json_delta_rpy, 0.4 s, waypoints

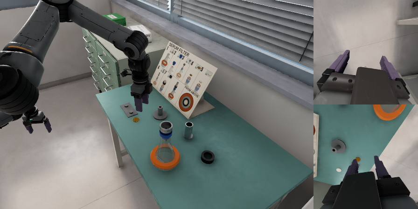R 296 -573 917, 0 0 -100, -89 46 0, 50. L 462 29 638, 0 0 -100, 0 -100 0, 94. Base. Camera -415 -592 1478, 78 -5 -62, -7 -100 -1

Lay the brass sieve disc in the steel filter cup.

{"right": {"position": {"x": 96.3, "y": 45.5, "z": -124.1}, "rotation": {"roll": -0.1, "pitch": -0.2, "yaw": -7.5}}, "base": {"forward": 0.0, "left": 0.2, "turn_left": 0.0}}
